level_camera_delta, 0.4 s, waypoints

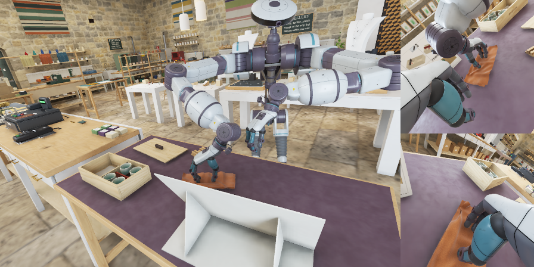R -35 560 785, -1 100 -1, -99 -1 15, 49, tips 21 23 153, 30 92 155, 5 93 154. L 216 449 848, -1 100 0, 80 0 59, 26, tips 21 -35 153, 30 -81 155, 6 -81 154. Base. Camera 1421, -4 39 92, 99 11 0

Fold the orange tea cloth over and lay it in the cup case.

R499503500500500500493t500505500i500496500m500495500 L500500499500500500501t500500499i500500500m500499500 B500500500
